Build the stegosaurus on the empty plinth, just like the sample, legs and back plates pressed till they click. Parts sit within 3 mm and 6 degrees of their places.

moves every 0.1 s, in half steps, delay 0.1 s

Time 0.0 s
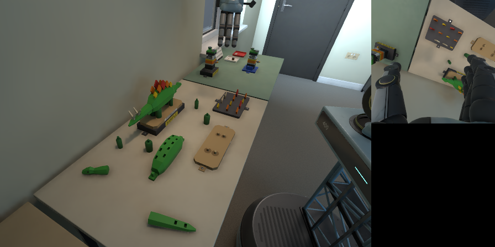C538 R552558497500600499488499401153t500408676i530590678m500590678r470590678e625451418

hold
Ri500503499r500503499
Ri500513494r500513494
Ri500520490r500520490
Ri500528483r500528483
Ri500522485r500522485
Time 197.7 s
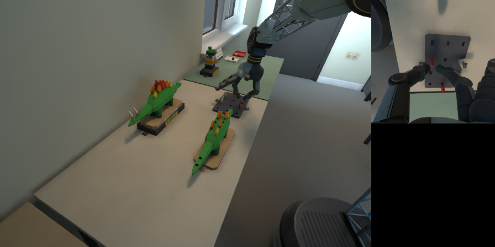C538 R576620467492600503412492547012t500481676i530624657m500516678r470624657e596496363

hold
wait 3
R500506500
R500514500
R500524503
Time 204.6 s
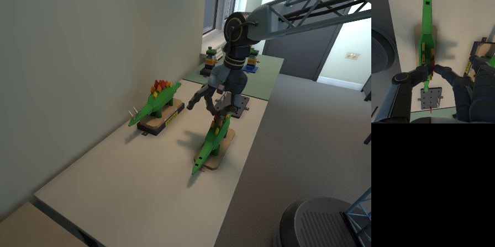C538 R533597397487599506413486547000t500489675i530594676m500510677r470595676e612489308

R500522500
hold
Rt500536477m500446457
R500514500
R500506500
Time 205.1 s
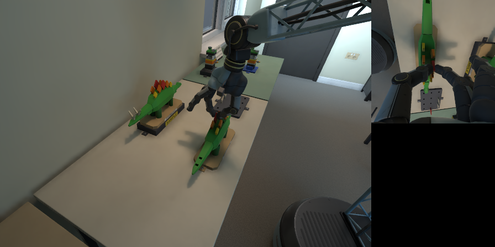C538 R533599397487599506413485547000t500490674i530594676m500511677r470595676e611490308

hold
hold
R499504501t500528484m500456471
Rt500510496m500483493
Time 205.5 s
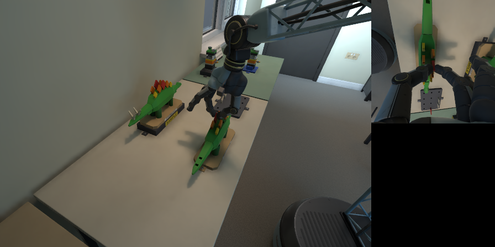C538 R533599397487599506413486547000t500489674i530594676m500510677r470595676e612490308

R499502501t500499500m500499500
Rm500501500
R499502501
R497498503t500500499
R497486503t500497500i500502499m500502500r500502499
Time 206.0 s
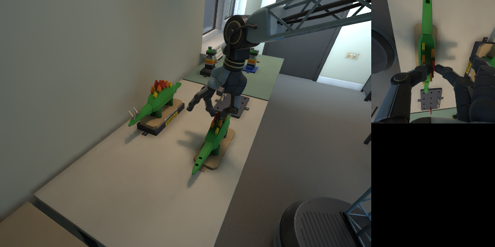C538 R533598397487599506413486547003t500487675i530594676m500513678r470595676e611490308

R499474504t500497499m500503499
R506460514t500497499
R514454529501500499500m500501500
R525468556503500497500t500499500i500509496m500501500r500509496
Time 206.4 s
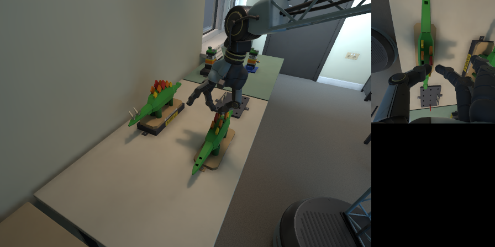C538 R534592399487599506413486546009t500484674i530596676m500515677r470596675e613488309

R533490577503500497500t500499502i500518490m500501501r500518490
R542514596501500496500t500498502i500520488r500517490e478498553
R550530608504500496500i500516489r500515490e471504563
R553538614504500496500i500512491r500511492e467512565
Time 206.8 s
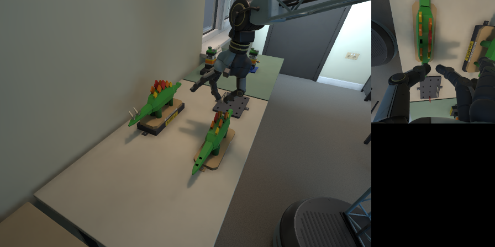C538 R541592416490599507412487546012t500482675i530613666m500517678r470612666e610487316

R551540613504500496500i500508493r500509493e464518565
R550540611504500496500i500505495r500506495e466520569
R551538613507502495500i500503497r500504497e467522571
R551538613507502495500
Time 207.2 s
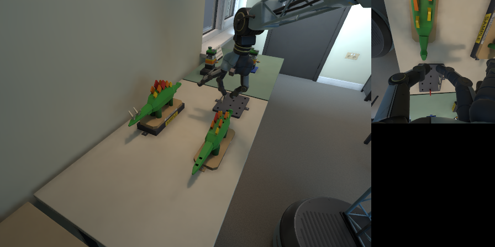C538 R552600439493599510412489546012t500481676i530623658m500517678r470623658e603490331

R550538611504500496500r500501499
R550540611504500496500
R551538613506500497500
R551538610506500497500r500503497e479530584
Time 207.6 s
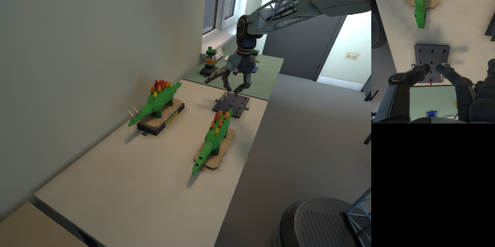C538 R562608463496599513412490546012t500481676i530624657m500517678r470622659e597495348

R550538611506500497500e484530588
R547536606506500497500e486532585
R543534595504500496500e490532578
R536526576
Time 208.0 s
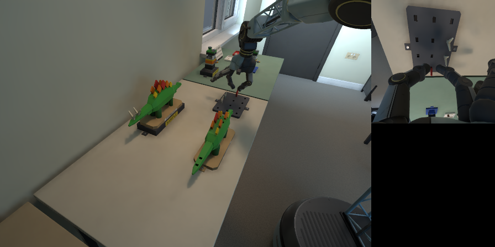C538 R573616485499599516411491546012t500481676i530624657m500517678r470622660e593502366

R528520561504500498500r500504496
R517514540
R511508524
R506504511
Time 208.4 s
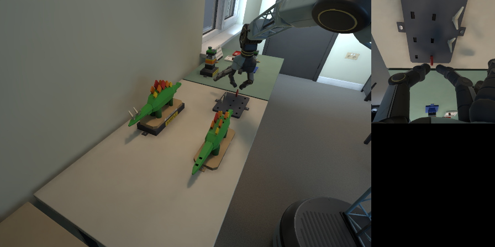C538 R578620497500598518411492545012t500481676i530624657m500517678r470622659e592507377

hold
hold
hold
hold
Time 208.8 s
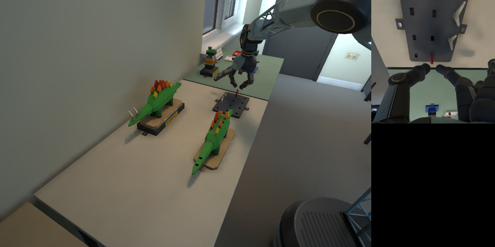C538 R578620498500598518411492545012t500481676i530624657m500517678r470622659e592508378

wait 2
R500506500
R501514501501502499500
R501524501
R501528501
R501524501
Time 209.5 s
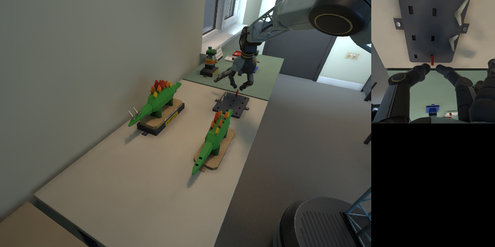C538 R579623498501598519412492546012t500481676i530624657m500517678r470622659e591510378

R501518501
hold
hold
hold
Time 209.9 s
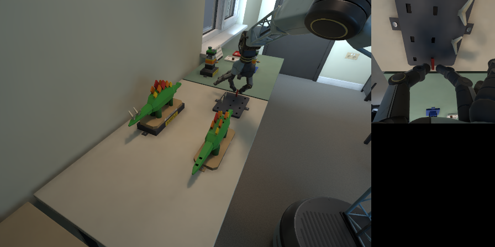C538 R579627498501598519412492546012t500481676i530624657m500517678r470622659e590512379

Rt500501500m500498500r500503497
Rt500505500m500495500
Rm500495500
Rm500495500
Rt500505500m500495500
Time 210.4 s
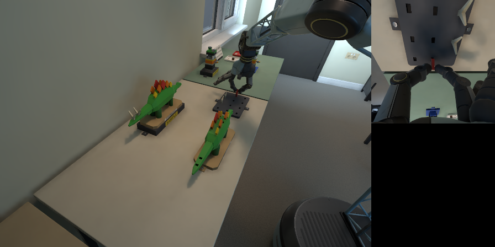C538 R579627498501598519412492546005t500485676i530624657m500513678r470621660e590512379

Rt500506497i500499501m500489495r500503497
Rt500521489i500497503m500467481r500500499
Rt500534479i500494505m500450462r500496503
Rt500537475i500492506m500447456r500494505
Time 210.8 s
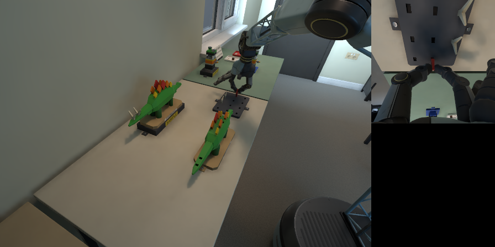C538 R579627498501598519412492546000t500488675i530623658m500510677r470619662e590512379

Rt500537476i500492506m500447457r500494504
Ri500492506r500496503
Rt500536477i500492505r500496502
Ri500492505r500494504
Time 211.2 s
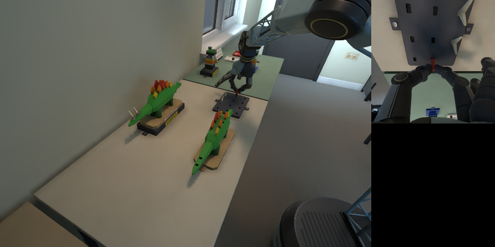C538 R579627498501598519412492546000t500489674i530613665m500510677r470611668e590512379

Ri500492505r500496503
R500498500i500493504r500494503
R500490500i500493504r500498501
R500478500i500493504
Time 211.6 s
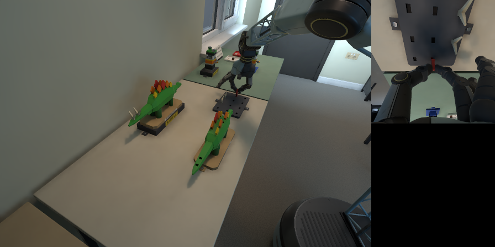C538 R579626498501598519412492546000t500489674i530604671m500510677r470604672e590512379

R498462493r500497502
R494454483i500495503r500496502
R487454469i500495503r500497501
R480456454
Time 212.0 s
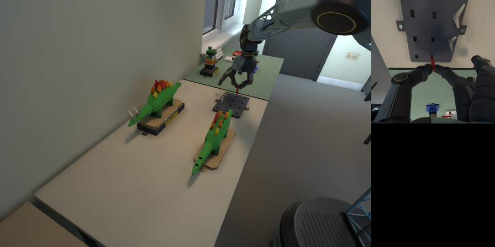C538 R578619496500598519412492546000t500489674i530598675m500510677r470601674e591508376

R468454435r500498501e509468437
R457452417500500500500m500446457r500496502
R447450407
R441452405
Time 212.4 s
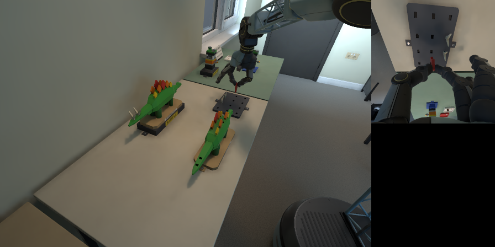C538 R571609481500598519412491546000t500489674i530595677m500510677r470598675e593502364

R435452405500500500500
R435452405r500498501e515480422
R434452406
R435452408499498501500
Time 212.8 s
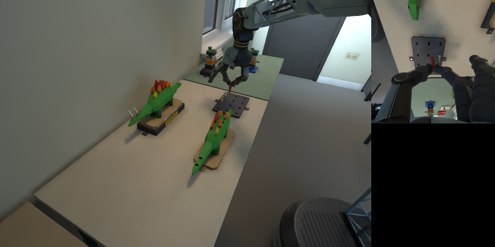C538 R557599461500598519412491546000t500489674i530594677m500510677r470596676e595498345

R435452405
R438452402
R446456399500500500500
R456460394501500501500e530486429
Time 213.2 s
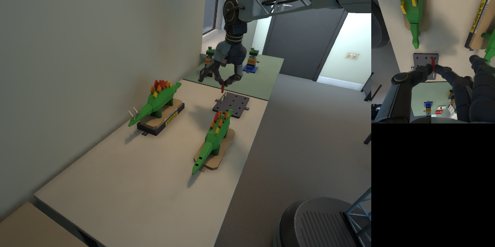C538 R544589442499598519411490545000t500489674i530594677m500510677r470596676e599496330

R469464387
R481470385
R491486391499500501500
R500498400
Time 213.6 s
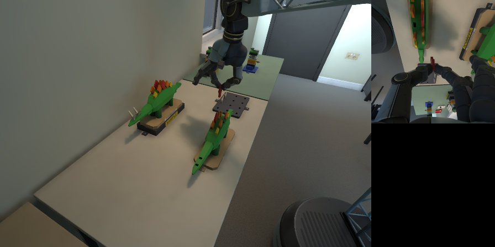C538 R538582418498598520411489545000t500489674i530594677m500510677r470596676e606493314

R509514410e537494439
R511530420
R511542444
R507548469
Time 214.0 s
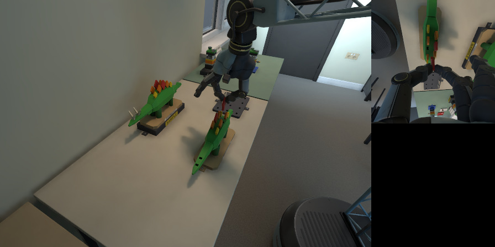C538 R540586400498598520412489545000t500489674i530594677m500510677r470595676e614493300

R504540487
R500526497
R500512500
hold
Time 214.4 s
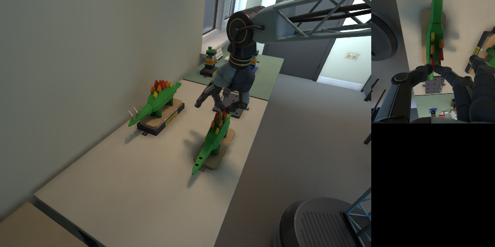C538 R540593397498598520411489545000t500489674i530594677m500510677r470595676e614496297

hold
R500498500
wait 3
R499504501501498501500
R500510503503498503500
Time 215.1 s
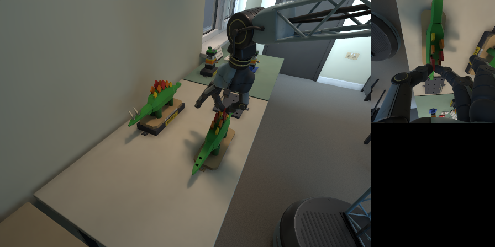C538 R540593397498598520411489545000t500489674i530594677m500510677r470595676e614496297

R501514501
R500516500
R500520500
R500526500
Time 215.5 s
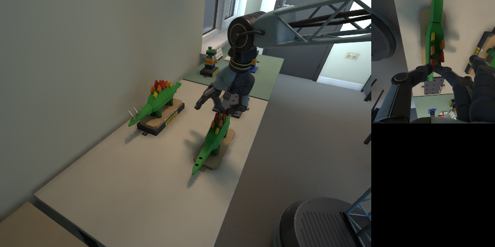C538 R540596398497598521411487544000t500489674i530594677m500510677r470595676e613497296

R500526500
R500522500e497502503
R500522500
R499520501
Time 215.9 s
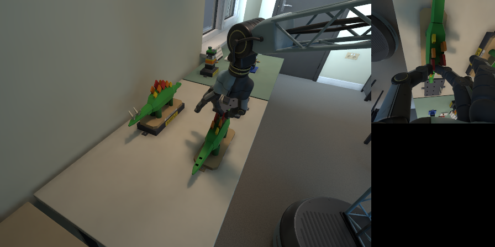C538 R540599397496598521411487544000t500489674i530594677m500510677r470595676e613498296

R499512501
R500506500
R500506500
hold
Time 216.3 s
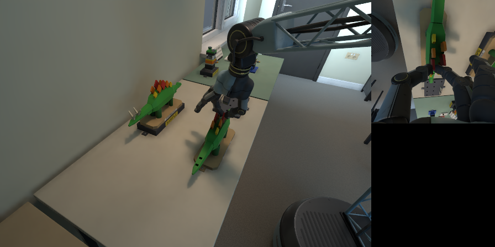C538 R540599397496598521411487544000t500489674i530594677m500510677r470595676e613498296

R499506501
hold
Rt500528484m500456470
R500504500t500510496m500483493
Rt500499500m500499500
R500502500m500500501
Rm500500499
R501500501t500500499m500500499
R503496500t500497500m500501499
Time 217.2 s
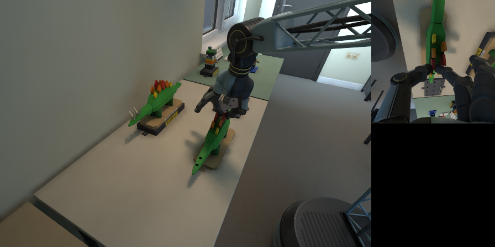C538 R541599397497598521411487544003t500487674i530594677m500513678r470595676e613498296

R503488500m500501499
R503478503t500497500
R504470520t500500499
R507470539t500501500
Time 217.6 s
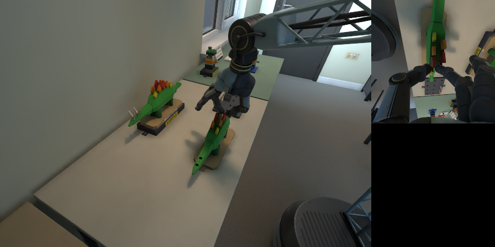C538 R541596398497598521411487544007t500484674i530594677m500514677r470595676e614497296

R511482567501500499500t500499501i500514493m500502501r500513493
R515498590503502497500t500498502i500517491r500520488
R517512605501502496500t500497502i500517490r500520487e459504568
R519520612501500496500i500514490m500502500r500515489e458504578
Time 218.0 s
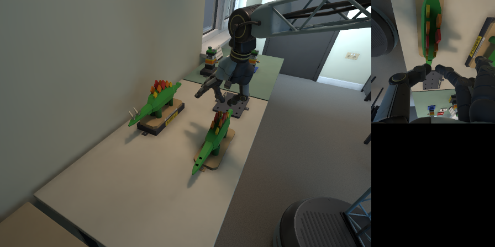C538 R544593413498598522411488545009t500483675i530608670m500516678r470609669e610496303

R520520617503500497500t500498500i500512491m500501500r500511491
R522522615503500497500i500511491r500508494
R520522614503500497500t500499500r500505496
R520524617e464520584
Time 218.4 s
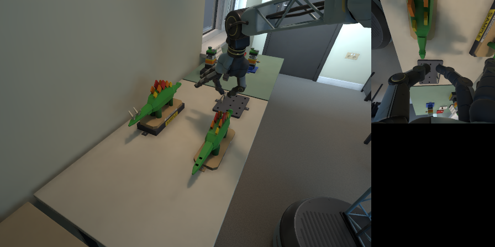C538 R548597437501597523411490545012t500481676i530622660m500517678r470624658e601498320

R520528614504502498500i500502498e467520586
R519530612504502498500r500503498
R518536604503500497500
R517542597r500503497
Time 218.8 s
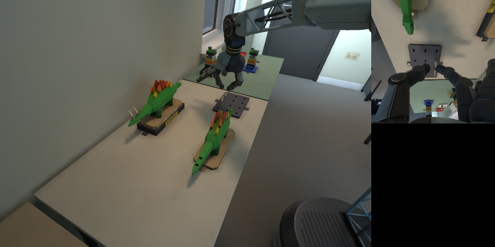C538 R552603461503597524411491545013t500481676i530624657m500517678r470623658e593503338

R515548584501500499500r500501499
R513554572
R509564552503500500500
R506572535e486536533
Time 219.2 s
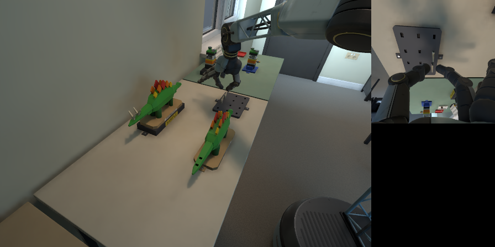C538 R555614477505597524411493545013t500481676i530625657m500517678r470625657e588511354

R505568515e488532519
R502556504e491526510
R499540499e494516503
R499526499
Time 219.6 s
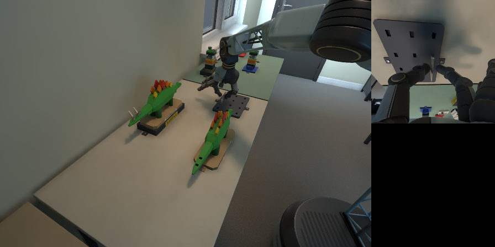C538 R556627481505597525411492545013t500481676i530625657m500517678r470625657e585519359

hold
hold
R501500499
hold
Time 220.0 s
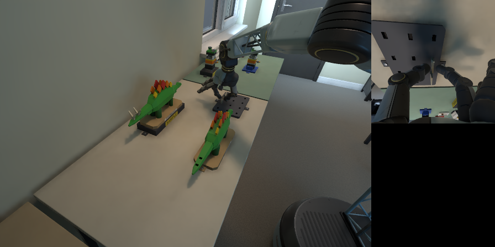C538 R555629481504597526411492545013t500481676i530625657m500517678r470625657e585520359

R500500500
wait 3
R501500501t500503500m500497500
R502500504t500505500m500496500
Rm500496500
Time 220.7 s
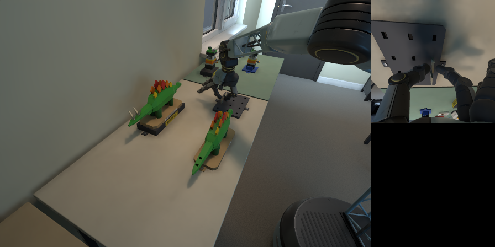C538 R556629481504597526411492545010t500482676i530625657m500515678r470625657e585520359

Rt500505500m500496500
Rt500505500m500496500
Rt500505500m500496500
Rt500507497i500499501m500489495r500499501
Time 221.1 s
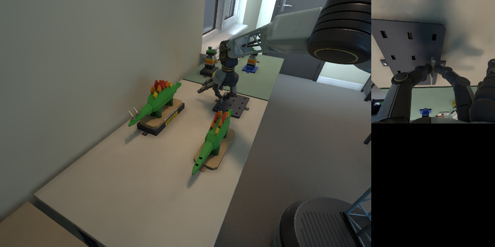C538 R556629481504597526411492545002t500487676i530625657m500512678r470625657e585520360

R500498500t500521488i500494505m500467480r500494505
R500490500t500533478i500493506m500450462r500493506
R500474500t500536475i500492506m500447456r500492506
R498450493500498500500t500536476i500492506m500446457r500492506
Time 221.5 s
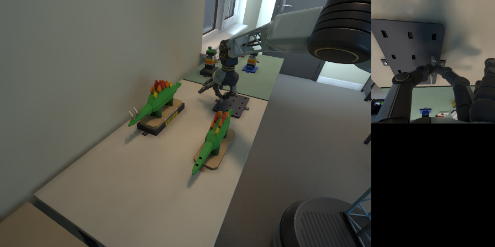C538 R556628481504597526411492545000t500490674i530619661m500510677r470619661e585520360

R495430485500494500500t500535477i500492506r500492506
R487420464500488500500i500492505r500492505
R479422446500480500500i500492505r500492505
R474430427500474497500i500492505r500492505e530440444
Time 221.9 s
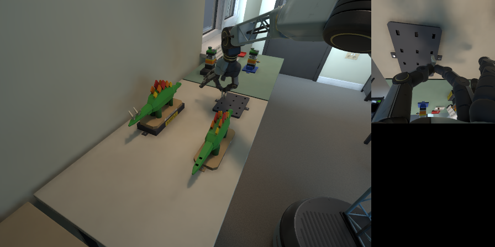C538 R554614476502597526409491539000t500490674i530609668m500510677r470610668e588512355

R471442419500470497500i500492505r500492505
R464452407500466500500i500492505r500492505
R460460395500462500500i500492504r500492504
R456466389500458500500
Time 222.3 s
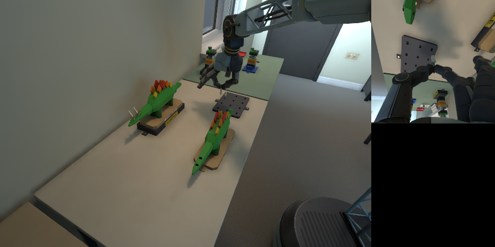C538 R547602458496596526402492517000t500490674i530600674m500510677r470600674e595500342

R453472386499458499500e543452439
R450478386499458499500i500497501m500446456r500497501e543456447
R450482386499458499500e542460452
R450486386500456500500
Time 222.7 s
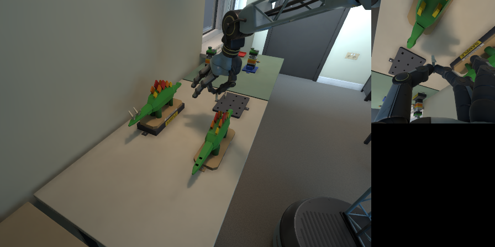C538 R537597434489596524401492486000t500490674i530595676m500510677r470595676e604490328

R452488384500456500500
R453490383500456500500
R454490384500456500500e537472472
R456492383497456500500e536472479
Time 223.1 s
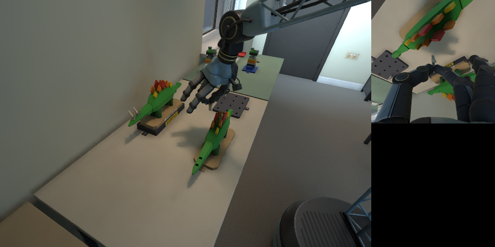C538 R526594410482596520411492456000t500490674i530594676m500510677r470594676e611484319

R461492383497456500500e532476478
R463494381500458500500e530478476
R467500380500458500500
R473508385499460501500
